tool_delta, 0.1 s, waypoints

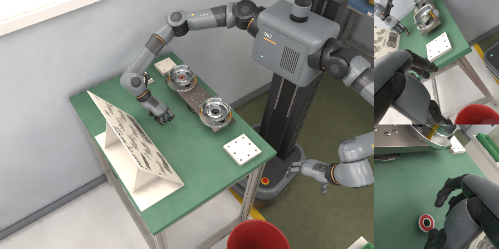R -143 1094 904, 0 100 0, 86 0 -50, 22, tips 17 20 108, 26 73 109, 6 44 75, -13 41 66. L 387 983 533, 0 100 0, 70 0 -71, 96, tips 17 13 122, 29 -106 123, 6 -107 125, -18 -107 121. Base. Camera 1124, -2 78 62, 100 3 0

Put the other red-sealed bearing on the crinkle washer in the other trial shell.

R500501524499500498501t500501500i500499500m500500500r500500500 L500500500500500499500 B500500500
